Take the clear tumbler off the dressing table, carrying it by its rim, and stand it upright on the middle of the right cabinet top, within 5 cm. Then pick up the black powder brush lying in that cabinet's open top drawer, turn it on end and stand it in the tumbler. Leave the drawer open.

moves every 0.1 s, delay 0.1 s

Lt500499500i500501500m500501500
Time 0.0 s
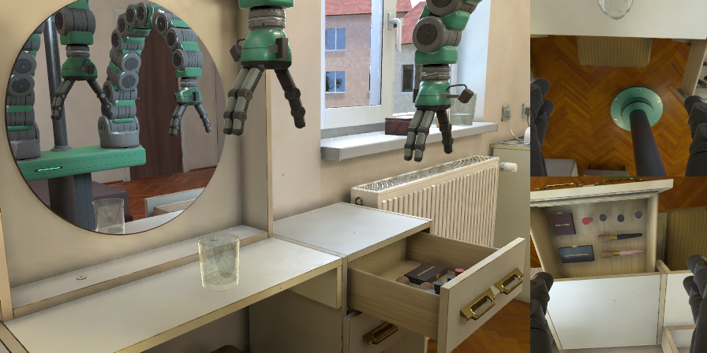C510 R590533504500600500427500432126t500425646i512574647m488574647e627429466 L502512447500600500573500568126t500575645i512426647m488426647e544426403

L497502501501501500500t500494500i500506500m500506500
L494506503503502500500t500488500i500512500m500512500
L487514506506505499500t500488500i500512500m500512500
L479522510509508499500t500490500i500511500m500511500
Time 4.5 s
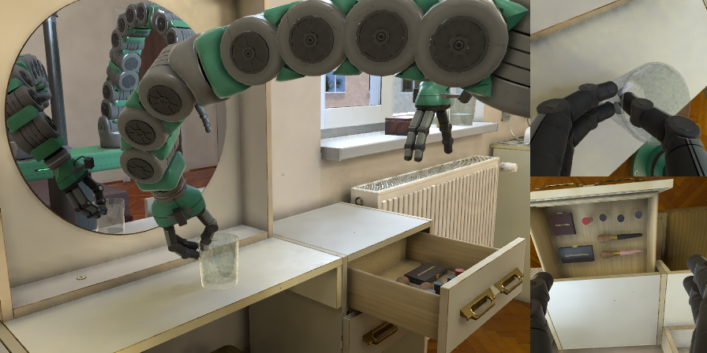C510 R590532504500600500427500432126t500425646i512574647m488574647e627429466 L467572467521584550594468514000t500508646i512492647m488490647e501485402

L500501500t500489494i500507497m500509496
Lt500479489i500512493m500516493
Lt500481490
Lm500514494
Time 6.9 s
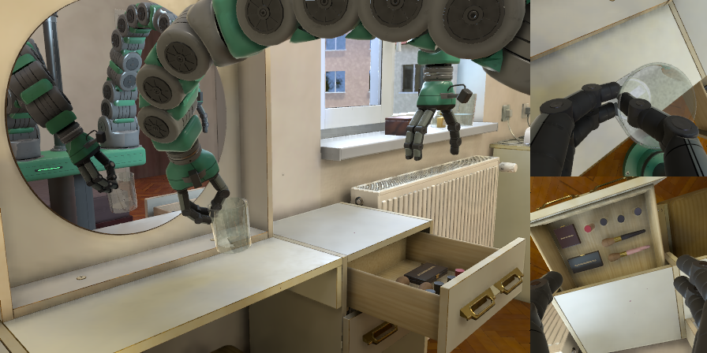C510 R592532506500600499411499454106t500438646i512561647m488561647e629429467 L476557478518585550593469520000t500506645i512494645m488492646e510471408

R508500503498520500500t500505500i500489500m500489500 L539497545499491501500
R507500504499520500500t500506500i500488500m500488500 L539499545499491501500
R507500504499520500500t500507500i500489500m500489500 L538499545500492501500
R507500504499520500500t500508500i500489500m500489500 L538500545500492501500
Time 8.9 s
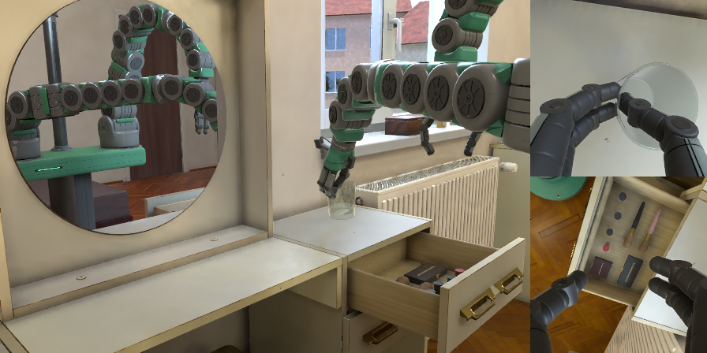C510 R601532510496600495407498536060t500460645i512538647m488538647e634428470 L544568561489588546575477562000t500506645i512494645m488492646e568501468

L500505501
hold
L500500500
hold
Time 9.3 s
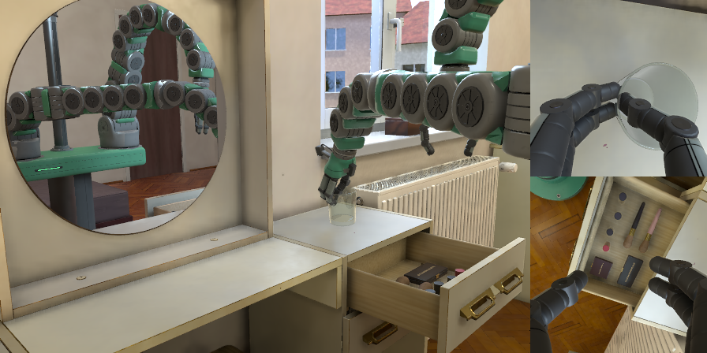C510 R601532510496600494407498536060t500460645i512538647m488538647e634428470 L545571562489588547575476562000t500506645i512494645m488492646e568502468

Lt500479487i500515492
L500500500500499500500t500489495i500508497m500509496
Lt500501500i500500501m500500501
Li500499500m500499500
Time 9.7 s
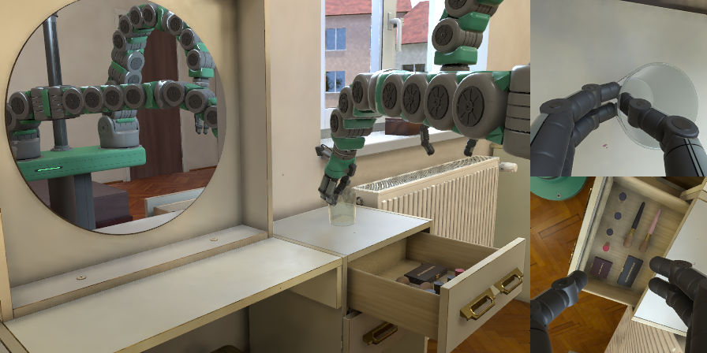C510 R601532510496600494407498536060t500460645i512538647m488538647e634428470 L545571562488588547574476563000t500507645i512494646m488491646e568502468

Lt500501500i500498500m500499500
Lt500501499i500498499m500498499
Lt500502499i500497499m500497499
Lt500509500i500492500m500492500
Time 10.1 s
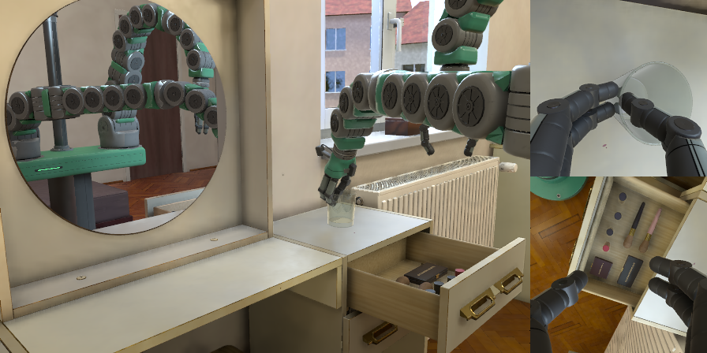C510 R601532510496600494407498536060t500460645i512538647m488538647e634428470 L545571562488588547574476563002t500509645i512491645m488489646e568502468

hold
Li500494501m500496501
Li500497501
hold
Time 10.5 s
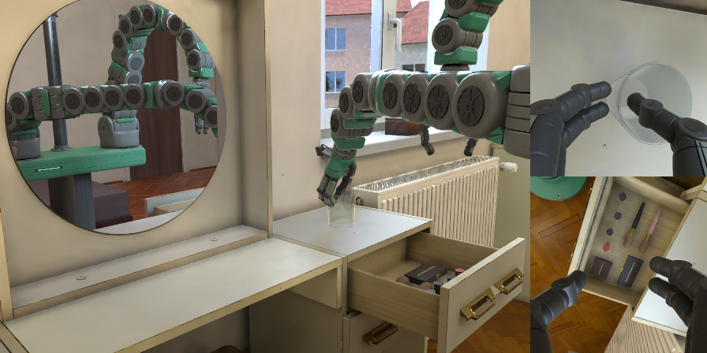C510 R601532510496600494407498536060t500460645i512538647m488538647e634428470 L545571562488588547574476563017t500518645i512484646m488483647e568502468

hold
R499505501500501500500t500503500i500497500m500497500 L500493499t500503500i500496500m500497500
R497512502499503500500t500509500i500491500m500491500 L501484499t500509500i500490500m500491500
R493524503498505500500t500512500i500488500m500488500 L501470497t500514500i500485500m500486500
R490533504498507500500t500512500i500488500m500488500 L501461494500501500500t500517500i500482500m500482500
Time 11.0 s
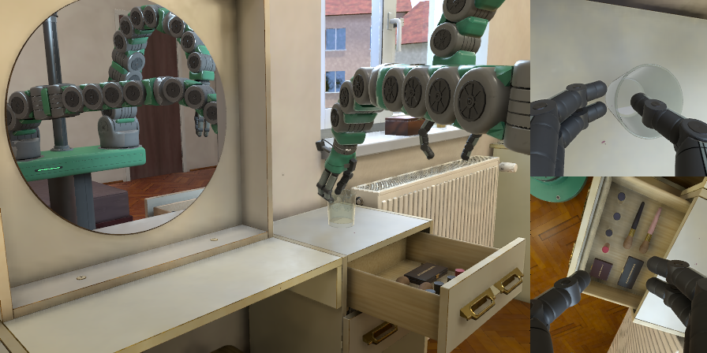C510 R600537511496600493408499540047t500467646i512531647m488531647e632432473 L545565562488587547574476563032t500525645i512476647m488476647e569497468

R490535504498508500500t500503499i500497499m500497499 L498462486500502500500t500514500i500486500m500486500
R490534504498507500500t500511497i500491498m500491498 L495469479500502500500m500491500e492456481
R490532504498507500500t500504500i500496500m500496500 L493475474499502500500e490458477
R490534504498508500500t500508499i500493499m500493499 L491477469499503500500e491458474
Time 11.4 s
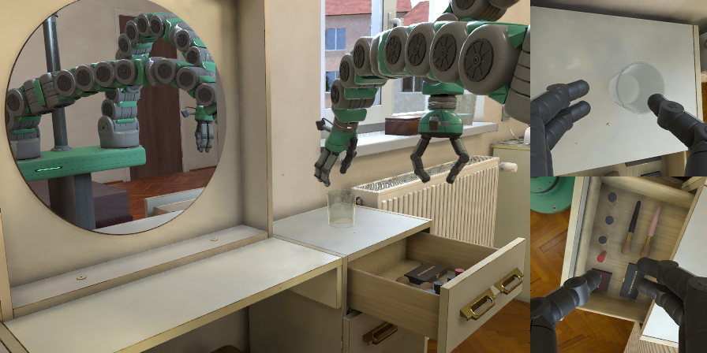C510 R595551512496599490413501549028t500478644i512522646m488522646e626441480 L543551554489587548576476561058t500538645i512463647m488463647e567479460

R490538505498508500500t500498502i500501501m500501501 L491481463499504499500e492459470
R489542505498509500500t500503499i500497499m500497499 L485482457499503499500e492459467
R488545505498510500500t500498501i500501501m500501501 L483482452499504500500e493459465
R489549504497511500500 L480484450499504500500
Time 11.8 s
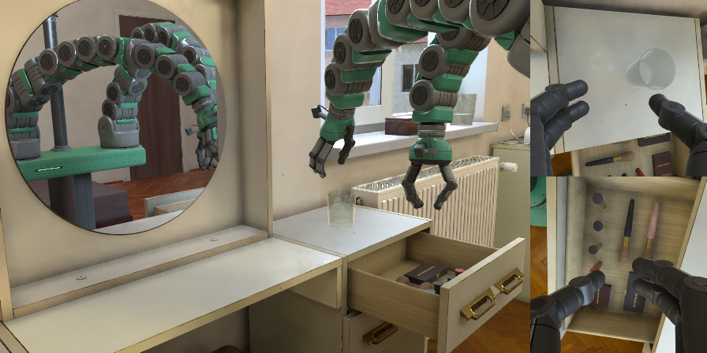C510 R591569514495599486420504560025t500479644i512520646m488520646e620454488 L539543537491587548579476557059t500539645i512462647m488463647e565461447

R490550503497511501500 L475487449499504499500
R492549503498510501500i500501500m500501500 L474490450499504499500
R495545502499507501500 L472493450499504500500
R497536501499505500500 L471497451499505500500
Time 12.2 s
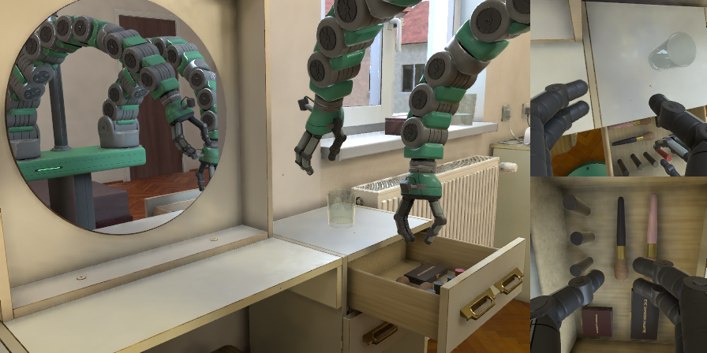C510 R588589515493598483429507570028t500477645i512522647m488522647e616470496 L528539515494587549582476553059t500539645i512462647m488463647e558449432

R499526499 L469499451499505500500
R499514500 L468499454499504500500
L470501456499503499500
L474500463499503500500
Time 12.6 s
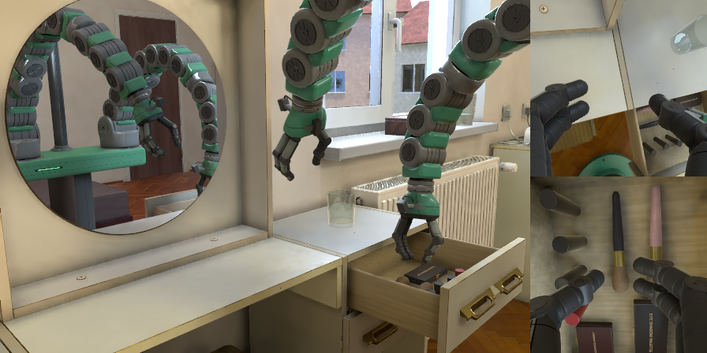C510 R588596515493598482430508571028t500477645i512522647m488522647e615476498 L516539496497587548585476548059t500539645i512462647m488463647e547444417

R500500500 L482499475
L490500486499502500500
L495500494
hold
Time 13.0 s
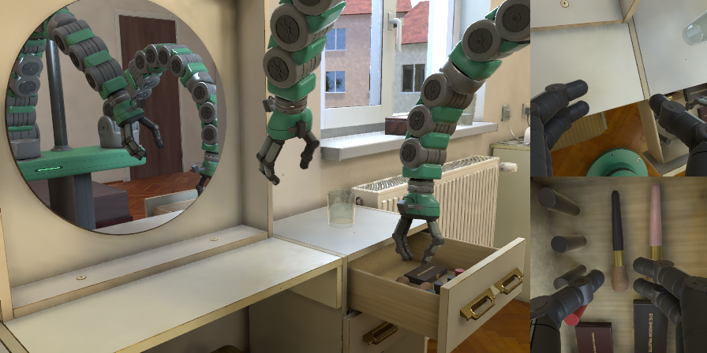C510 R588596515493598483430507571028t500477645i512522647m488522647e615476498 L511538488499588548586476545059t500539645i512462647m488463647e542443411

L500500500
hold
R500502500
R500506500
R500514499
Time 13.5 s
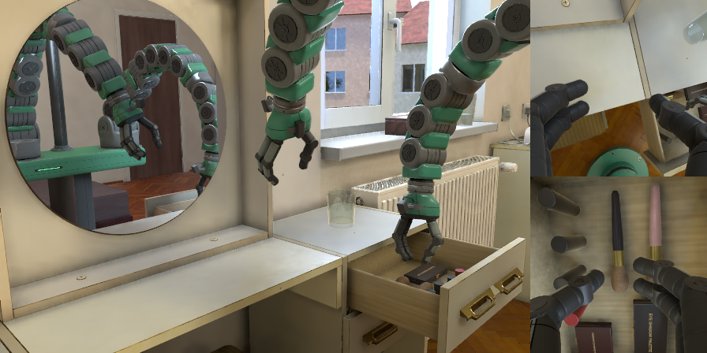C510 R588597515493598483430507571028t500477645i512522647m488522647e615476498 L511539488499588548586476545059t500539645i512462647m488463647e542443411

R501524498
R502533498
R502536498
R501533499501500501500
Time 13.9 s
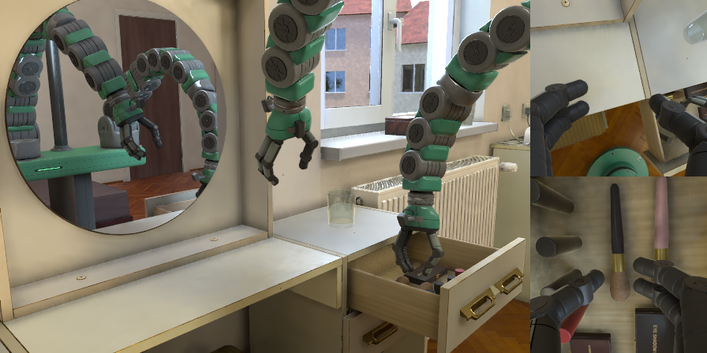C510 R588607514493598482430508571028t500477645i512522647m488522647e613486501 L511538488499588548586476546059t500539645i512462647m488463647e542443411

R501525499
R501517498
R501511499
R500507500
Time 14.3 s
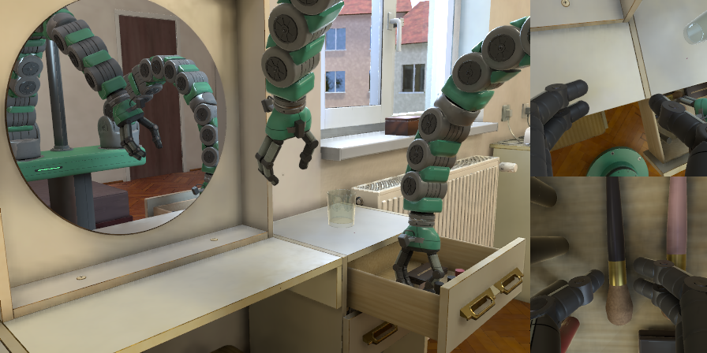C510 R588617514492598483430507571028t500477645i512522647m488522647e612493503 L511538488499588548586476546059t500539645i512462647m488463647e542443411

R500504501
hold
hold
Rt500502500i500498500m500499501
Rt500505500i500495500m500496501
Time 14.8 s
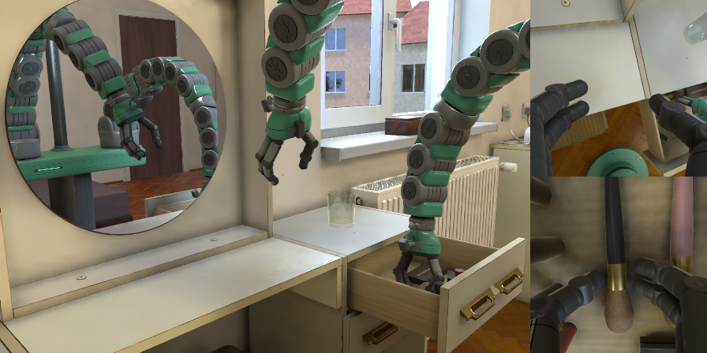C510 R588618514492598483430507571027t500477645i512522647m488521646e612493503 L511538488499588548586476546059t500539645i512462647m488463647e542443411

hold
Rt500505500i500495500m500495500
Rt500505500i500495500m500494500
Rt500505500i500495500m500494500
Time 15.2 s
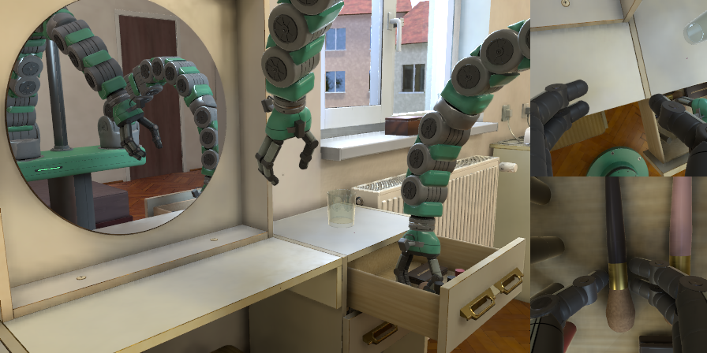C510 R588618514492598483430506571018t500483645i512517647m488518647e612493503 L511538488499588548586476546059t500539645i512462647m488463647e542443411

Rt500499500i500498500m500499500
Rt500509496i500494497m500493497
Rt500519491i500487494m500486494
Rt500527486i500481491m500480491
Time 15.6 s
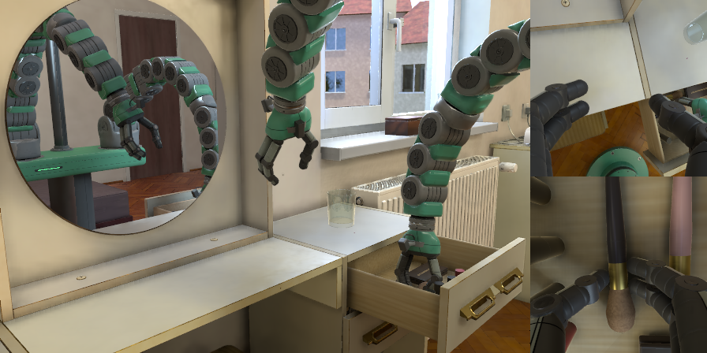C510 R588618514492598483430507571014t500484645i512515646m488515646e612493503 L511539488499588548586476546059t500539645i512462647m488463647e542443411

Rt500525487
Ri500481492
hold
hold
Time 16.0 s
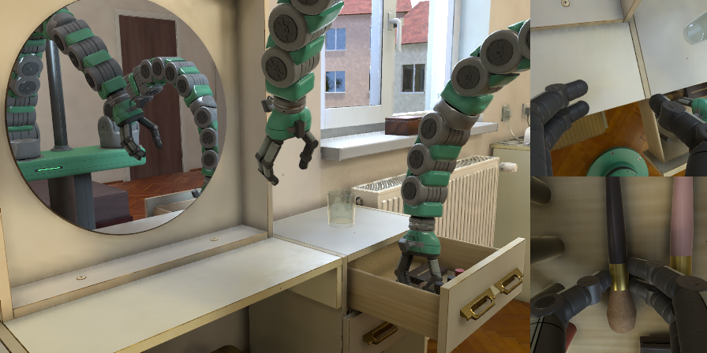C510 R588618514492598483430507571012t500486645i512514646m488515646e612493503 L511538488499588548586476546059t500539645i512462647m488463647e542443411

R500494500
R499486501
R498473502
R498463502501499500500
R498456501504496500500
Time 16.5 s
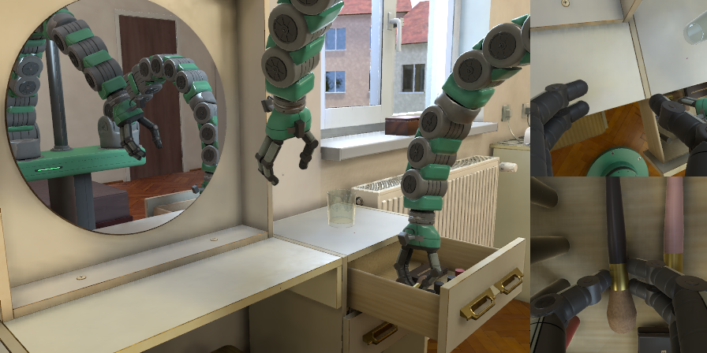C510 R588610514492598484430506571012t500486645i512514646m488515646e614485501 L511538488499588548586476546059t500539645i512462647m488463647e542443411

R498453501507492500500
R498456502510488499500
R498460502512487499500
R497462502513486500500e494467463
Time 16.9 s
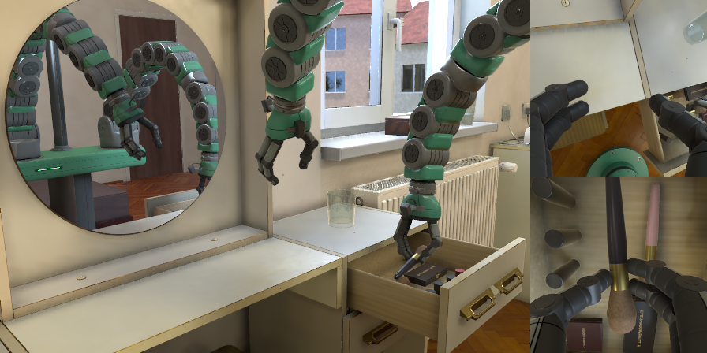C510 R587592515493600494422498562012t500486645i512514646m488515646e613468489 L511539488499588548586476546059t500539645i512462647m488463647e542443411

R496461504514486500500e496468463
R497461505514486500500
R497462503513487500500
R496462505513487500500
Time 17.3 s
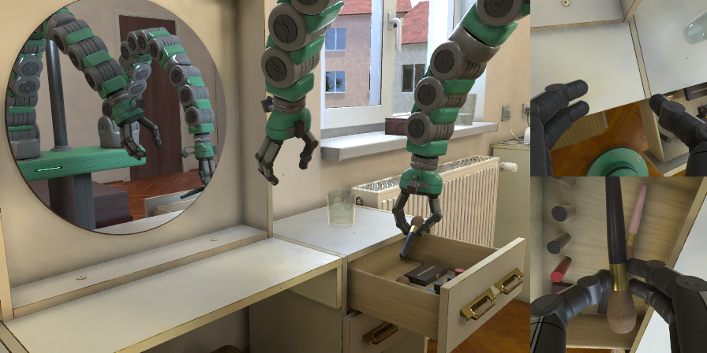C510 R586576517492599512411487544012t500486645i512514646m488515646e614455475 L511538488499588548586476546059t500539645i512462647m488463647e542443411

R494462506514486500500
R494463509514486500500
R492466512513487500500
R489468516513487500500
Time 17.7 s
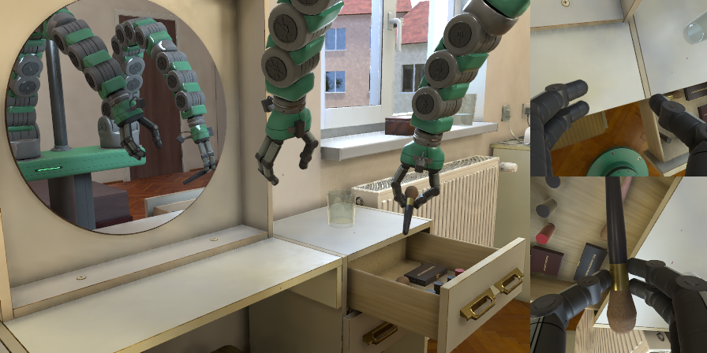C510 R584561521487595529405480523012t500486645i512514646m488515646e616446465 L511538488499588548586476545059t500539645i512462647m488463647e542443411

R487470518514487500500
R486474521514486500500
R484477524514486500500
R483481527514487500500
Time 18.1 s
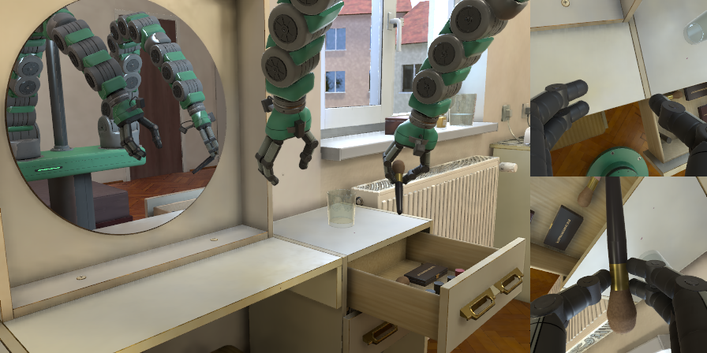C510 R578548529479588543403477500012t500486645i512514646m488515646e617443461 L511538488499588548586476546059t500539645i512462647m488463647e542443411

R481485528514487500500
R480487529514486501500
R481489530514486501500
R480490531514486501500
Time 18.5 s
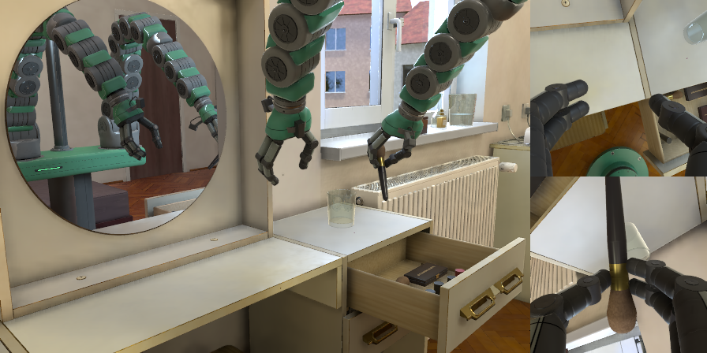C510 R569542541470578554405479477012t500486645i512514646m488515646e617445465 L511538488499588548586476546059t500539645i512462647m488463647e542443411

R480490531514486501500
R479490531514486501500
R480493531514487501500
R479496532515487501500
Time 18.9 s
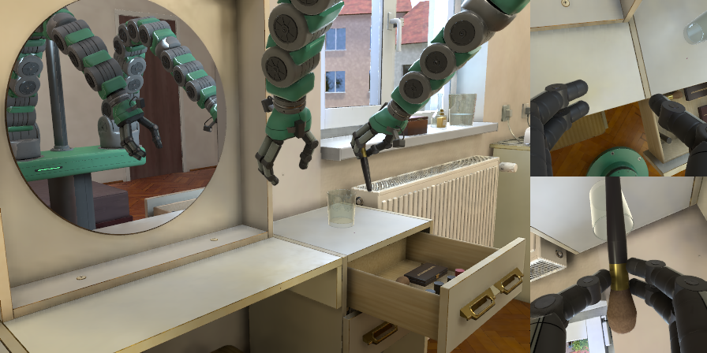C510 R561538554458567561412485455012t500486645i512514646m488515646e617449474 L511538488499588548586476546059t500539645i512462647m488463647e542443411

R480500532514486501500
R480502532514486501500
R481504530513487501500
R484504524511490501500
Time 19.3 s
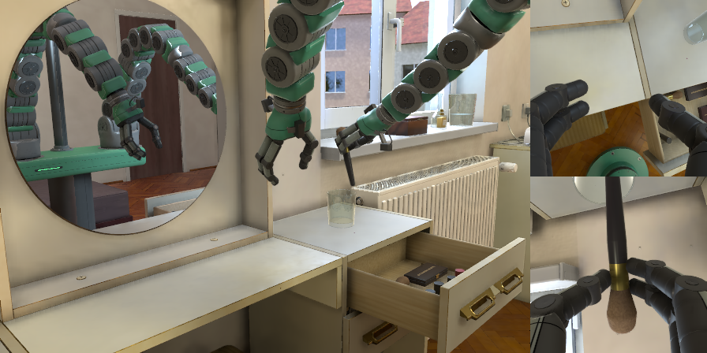C510 R552538567446555563422495437012t500486645i512514646m488515646e617458486 L511538488499588548586476546059t500539645i512462647m488463647e542443411

R490502517508493501500
R496502508
R499501503
hold
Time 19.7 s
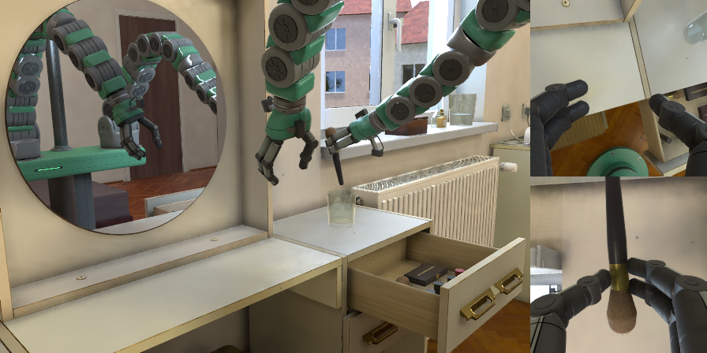C510 R548538573440549563428501431012t500486645i512514646m488515646e618462490 L511538488499588548586476546059t500539645i512462647m488463647e542443411

R501501500500500501500
hold
R500502500
R500506500
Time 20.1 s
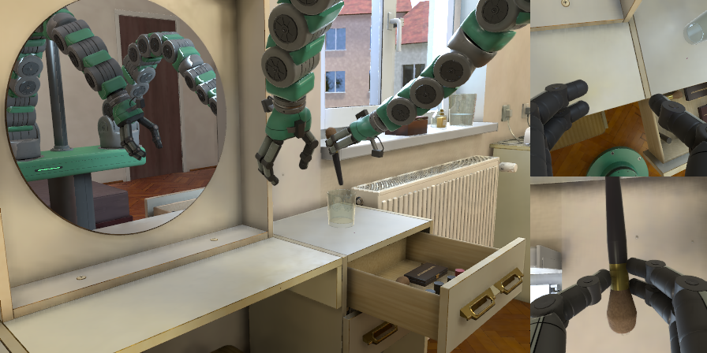C510 R548538573439548563428500431012t500486645i512514646m488515646e618463491 L511538488499588548586476546059t500539645i512462647m488463647e542443411

R500513500
R500523501e497516507
R500532501
R500537501
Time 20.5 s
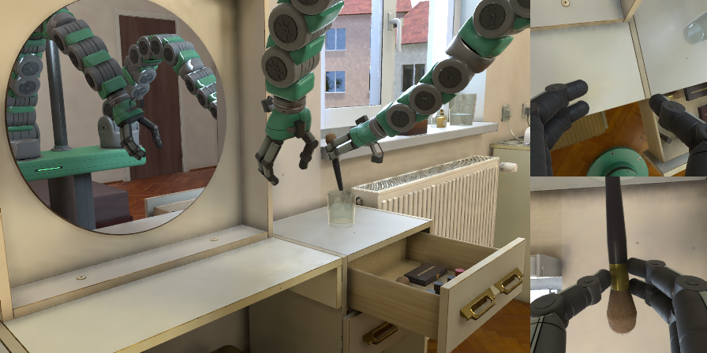C510 R548545573439548563428500431012t500486645i512514646m488515646e616469493 L511538488499588548586476546059t500539645i512462647m488463647e542443411

R500537502500500501500
R500532502
R500523502
R499514501500500500500
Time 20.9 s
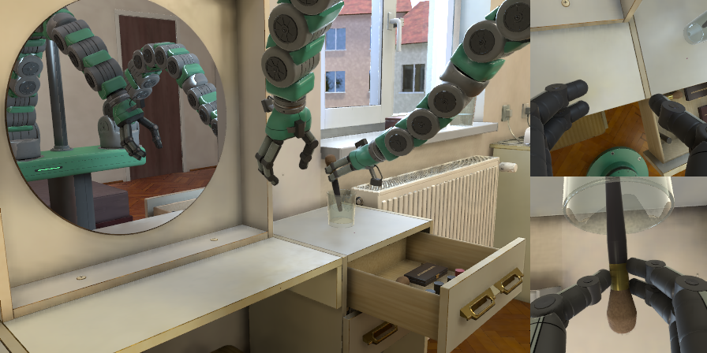C510 R548559574439548563428499431012t500486645i512514646m488515646e614479496 L511538488499588548586476546059t500539645i512462647m488463647e542443411

R499510500
R499506500
hold
hold
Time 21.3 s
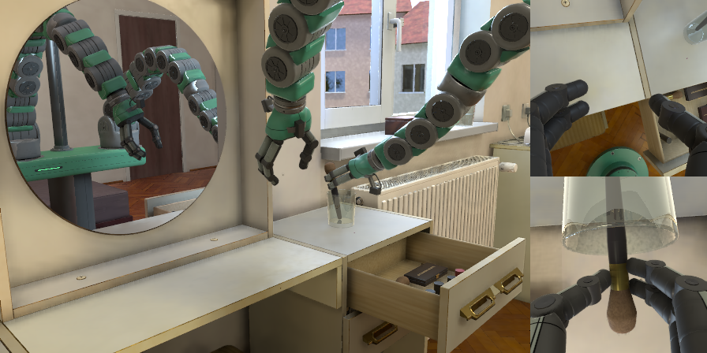C510 R547563574439548563428499431012t500486645i512514646m488515646e613481496 L511538488499588548586476546059t500539645i512462647m488463647e542443411

hold
R500500500t500512495i500490496m500489496
Rt500501500i500499500m500499500
Rt500499500i500501500m500501500
Rt500499500i500502500m500502500
Rt500499500i500502500m500502500
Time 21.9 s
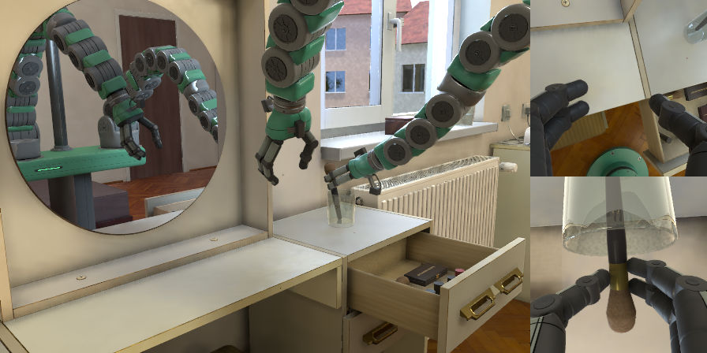C510 R547563574439548563428499431016t500483645i512516646m488517647e613481496 L511538488499588548586476546059t500539645i512462647m488463647e542443411

Rt500498500i500503500m500502500
Rt500493500i500506500m500506500
Rt500493500
hold
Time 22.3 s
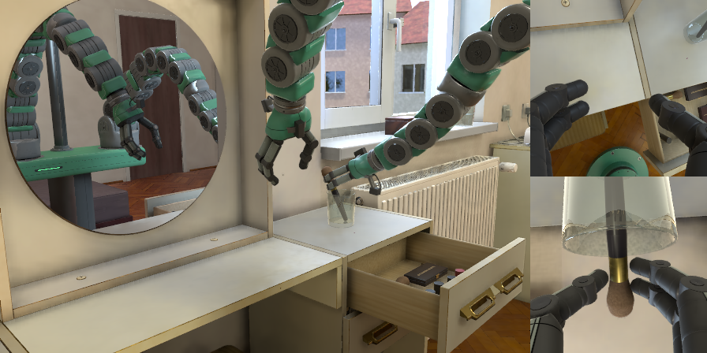C510 R547563574439548563428499431026t500478645i512521646m488522647e613481496 L511538488499588548586476546059t500539645i512462647m488463647e542443411

Ri500502500
hold
Ri500501500
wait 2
R504498496t500494500i500506500m500505500
R510495490t500489500i500511500m500511500
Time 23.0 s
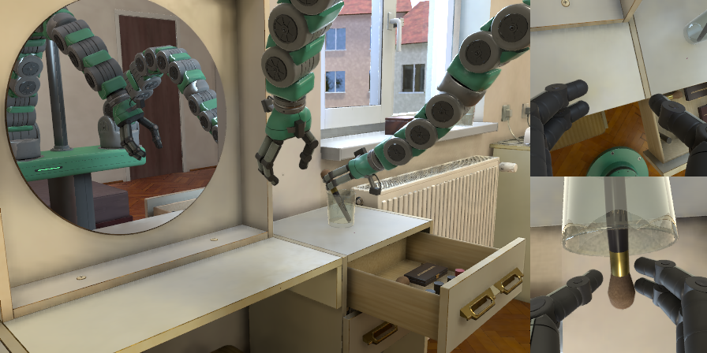C510 R547563574439548563428499431031t500476645i512523646m488524647e613480496 L511539488499588548586476546059t500539645i512462647m488463647e542443411

R518488480t500485500i500515500m500515500
R524481473
R528472469
R529468468
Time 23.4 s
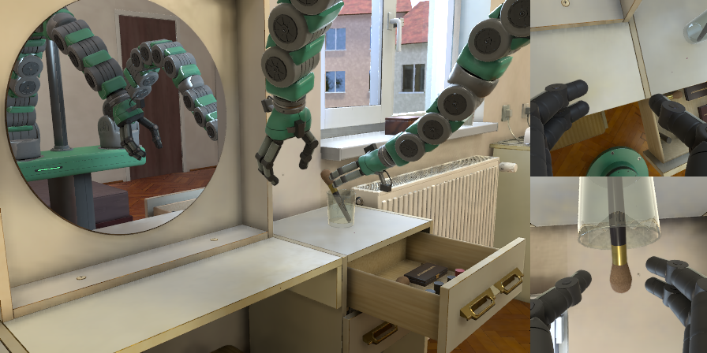C510 R556557565439548563428499431059t500461645i512537646m488537647e617470488 L511539488499588548586476545059t500539645i512462647m488463647e542443411

R528467469e522461474
R524468473
R517476480
R510484488
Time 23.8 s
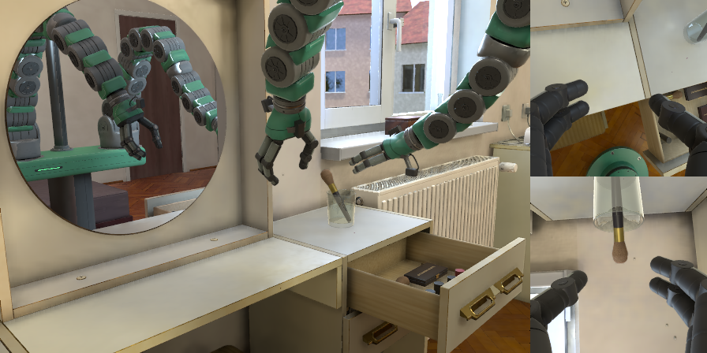C510 R567544553439548563428499431062t500460645i512539646m488539647e625457478 L511538488499588548586476545059t500539645i512462647m488463647e542443411

R504493494
hold
hold
hold
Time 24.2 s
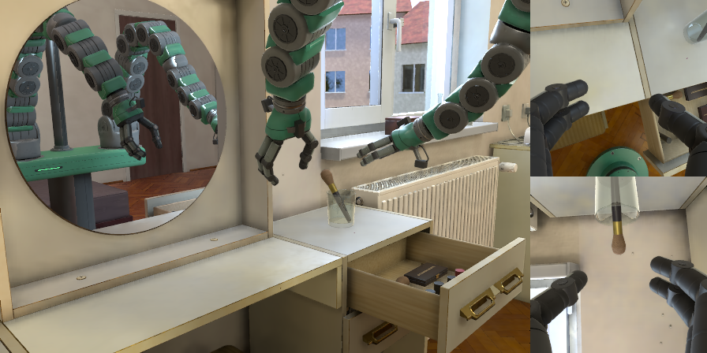C510 R569542551439548563428499431062t500460645i512539646m488539647e627455476 L511538488499588548586476546059t500539645i512462647m488463647e542443411

hold
hold
hold
hold
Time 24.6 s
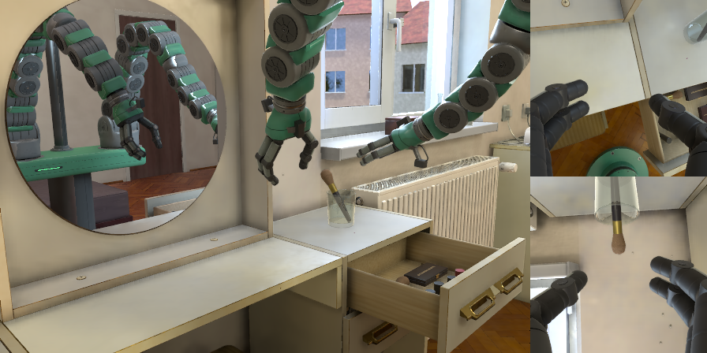C510 R568542551439548563428499431062t500460645i512539646m488539647e627455476 L511538488499588548586476546059t500539645i512462647m488463647e542443411

hold
hold
hold
hold
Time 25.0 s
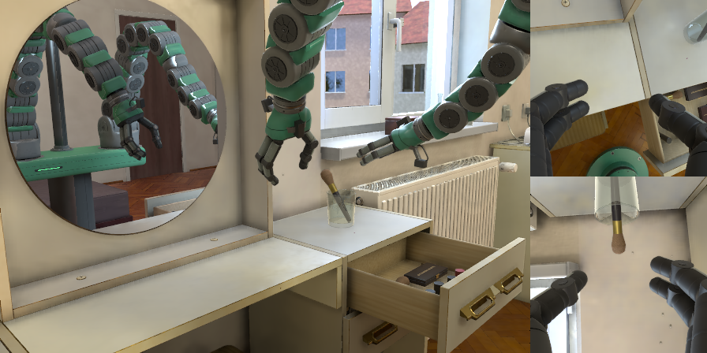C510 R568542551439548563428499431062t500460645i512539646m488539647e627455476 L511538488499588548586476546059t500539645i512462647m488463647e542443411

done
